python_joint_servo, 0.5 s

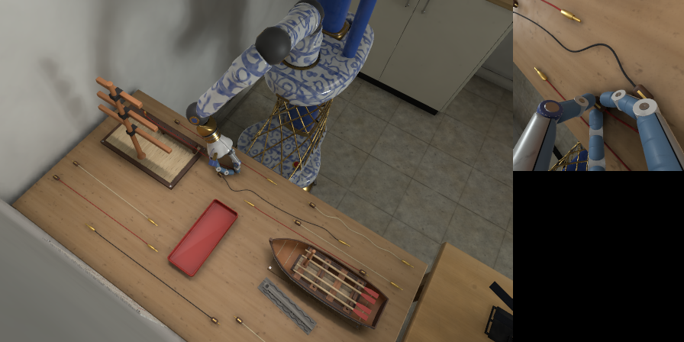R joints -12 62 -34 95 76 68 26, 539 37 15, 2 57 -82, -1 -82 -57, 11, tips 0 -13 147, 13 4 145, -14 4 145. Torso joints 589. Base. Camera 1037 388 1152, -42 -22 -88, -55 83 6
arm.servo_j([-0.207, 1.090, -0.589, 1.665, 1.323, 1.189, 0.455])
arm.gripper.move(0.011)
arm.move_thumb(0.000, -0.013, 0.147)
arm.move_index(0.013, 0.004, 0.145)
arm.move_middle(-0.014, 0.004, 0.145)
torso.move(0.589)
base.move(0.000, 0.000, 0.000)

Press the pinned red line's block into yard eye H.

arm.servo_j([-0.208, 1.097, -0.584, 1.662, 1.327, 1.185, 0.454])
arm.gripper.move(0.000)
arm.move_thumb(0.000, 0.000, 0.139)
arm.move_index(-0.005, -0.003, 0.135)
arm.move_middle(0.004, -0.002, 0.136)
